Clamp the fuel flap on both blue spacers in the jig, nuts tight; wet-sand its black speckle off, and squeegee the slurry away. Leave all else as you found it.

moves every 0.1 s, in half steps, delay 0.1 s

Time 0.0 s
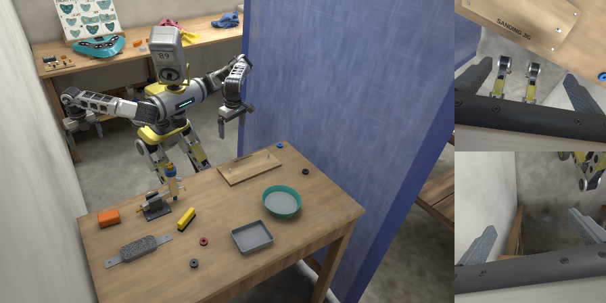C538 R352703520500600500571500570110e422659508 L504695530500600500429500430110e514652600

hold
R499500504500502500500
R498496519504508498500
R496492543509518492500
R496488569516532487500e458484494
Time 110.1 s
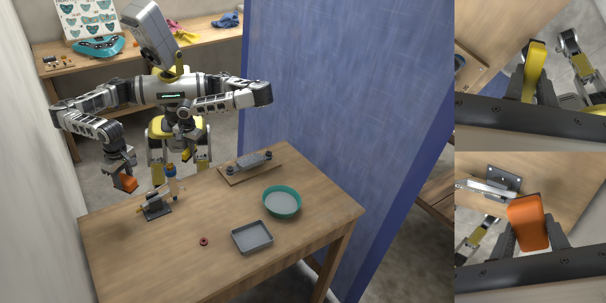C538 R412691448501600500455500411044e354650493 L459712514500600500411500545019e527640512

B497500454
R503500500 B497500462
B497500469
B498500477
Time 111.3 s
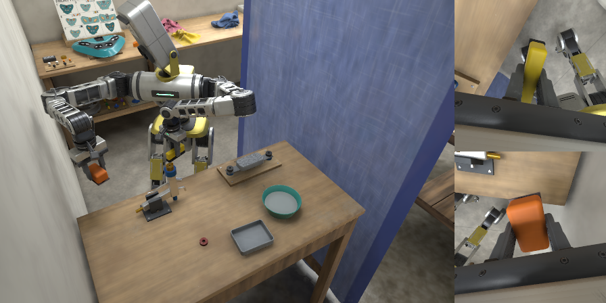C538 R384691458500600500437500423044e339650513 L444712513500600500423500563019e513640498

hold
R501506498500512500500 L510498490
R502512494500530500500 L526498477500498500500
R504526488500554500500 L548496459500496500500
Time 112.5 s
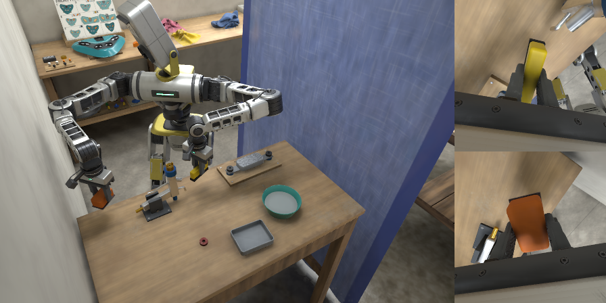C538 R388713449500600499408500540044e345659508 L473711483500600500417500556019e539647511

R507566482500588500500 L493526401498494499500e452506461
R503560487501572498500 L468530407498494499500
R502552491500550500500 L453536412498494499500
R501540496498526499500 L446546420497494500500
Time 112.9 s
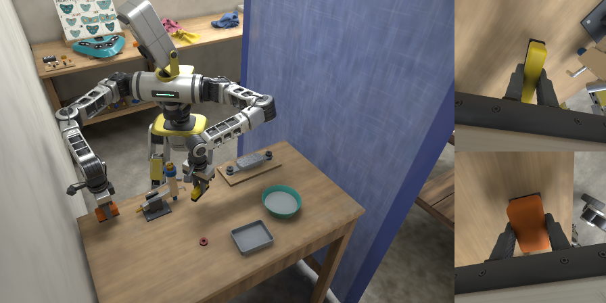C538 R389728445500600500451500587044e350666505 L473716461500600501415500552019e530650503

R503528500 L447556429
R499518502500502500500 L461562450499498502500
R500514500 L476562473
L488548490
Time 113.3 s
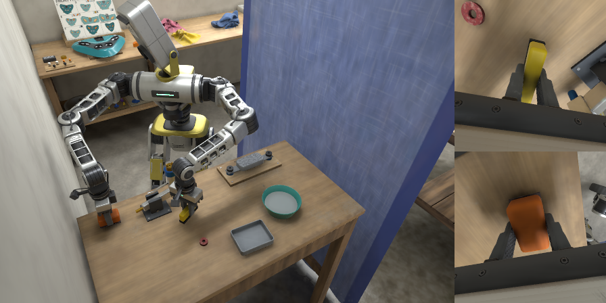C538 R389735445500600500462501592044e351670505 L463728446500600501413500549019e514658495

L494530498
L497514500500498500500
hold
L497502500500500500500
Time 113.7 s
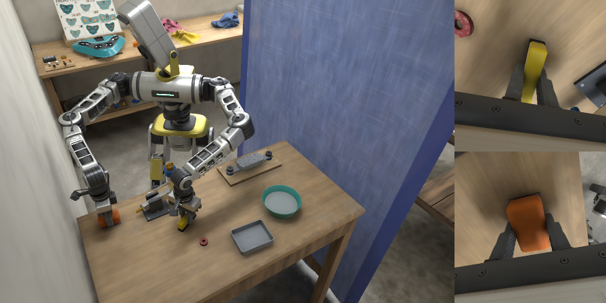C538 R389736445500600500462500592044e351670505 L462735445500600500413500549019e512662493

hold
R500500500500500500531 L499502502500500500531
hold
hold
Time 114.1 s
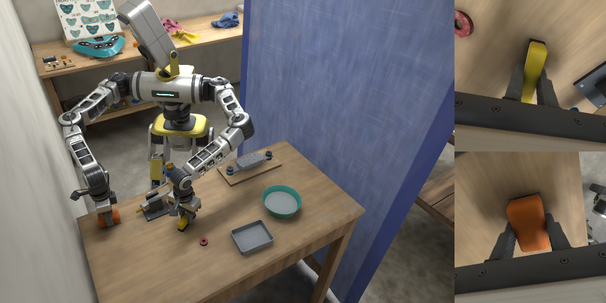C538 R389736445500600500462500592044e351670505 L462735445500600500413500549019e512662493

hold
L498500499
hold
hold
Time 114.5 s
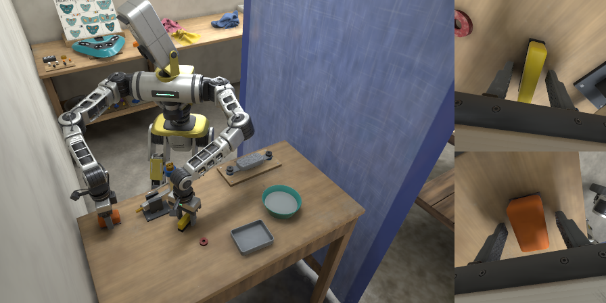C538 R389736445500600499462501592075e351670505 L462736445500600500413500549050e511662493

hold
R500498500 L500496500
R500486500 L500484500
R500466503 L502466501
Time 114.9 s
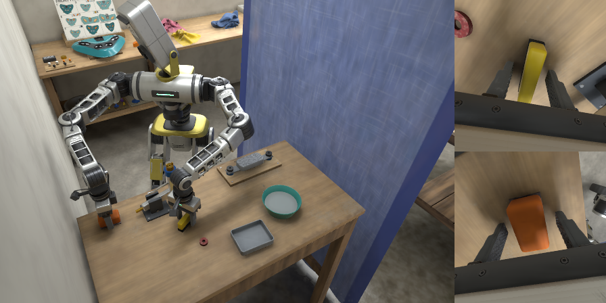C538 R389736445500600499462501592075e351670505 L462736445500600500413500549050e511662493

R500436513 L501436508500496500500
R501414524 L503412515500492500500e517448511
R502402535e474444513 L504400527500486500500
R502402542 L505402538500482500500
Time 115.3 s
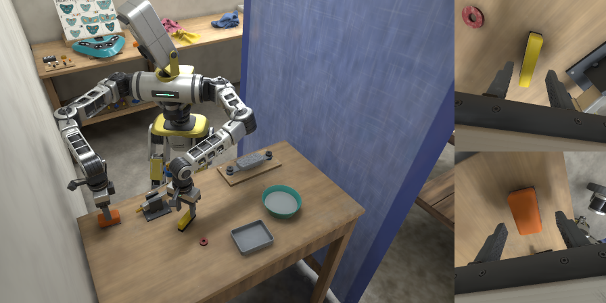C538 R389725447500600499462501592075e347664506 L462725446500600500412500547050e514654495

R502406545 L506408546500480500500
R503414544 L506416549502480501500
R502436535 L506440541503482500500e522464518
R501460521 L504464527501486498500e511472512
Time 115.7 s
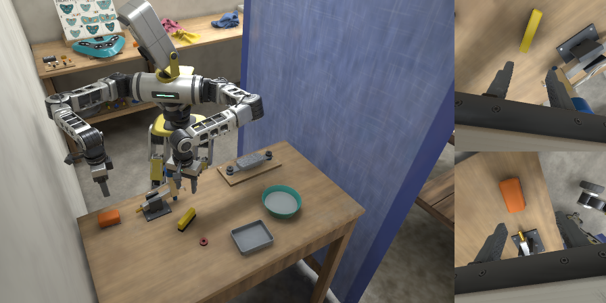C538 R390702457500600499462501592075e341653511 L463702456500600499405500532050e521645500

R500484510 L503486513
R500496503
L500500500502500501500
hold
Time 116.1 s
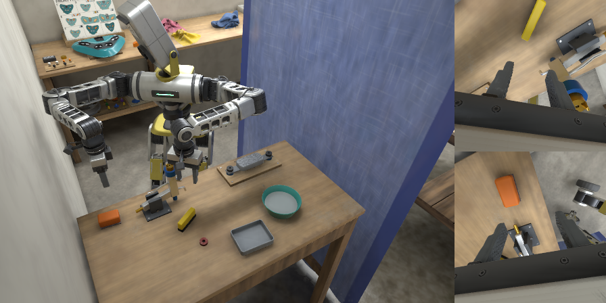C538 R390697460500600499462501592075e340650512 L464697459500600500404500526050e522641502

hold
hold
hold
hold
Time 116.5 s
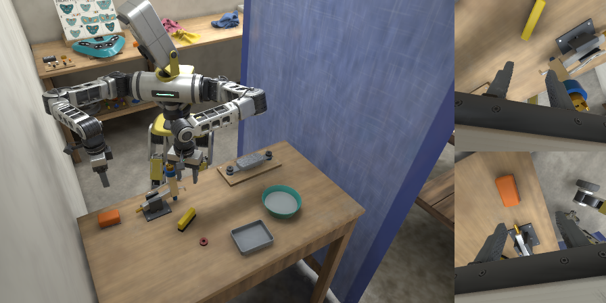C538 R390697460500600499462501592075e340650512 L464697459500600500404500526050e522641502

hold
hold
hold
hold
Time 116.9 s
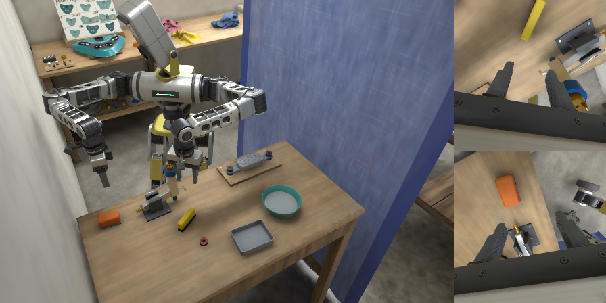C538 R390697460500600499462501592075e340650512 L464697459500600500404500526050e522641502

hold
hold
hold
hold
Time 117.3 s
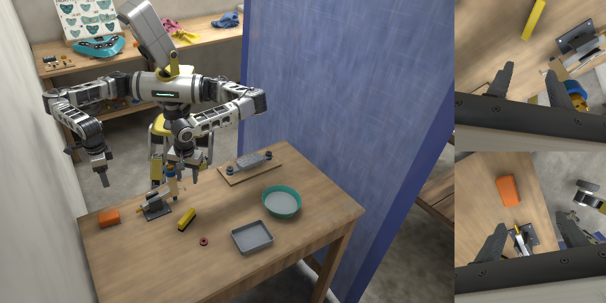C538 R390697460500600499462501592075e340650512 L464697459500600500404500526050e522641502

hold
hold
hold
hold
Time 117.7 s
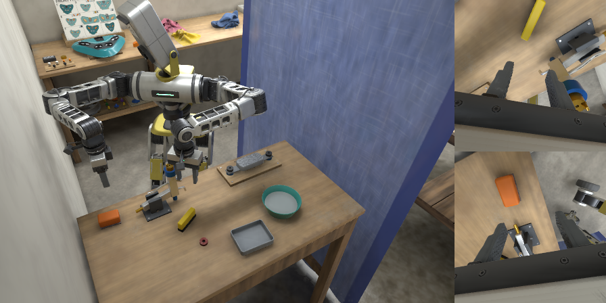C538 R390697460500600499462501592075e340650512 L464697459500600500404500526050e522641502

done
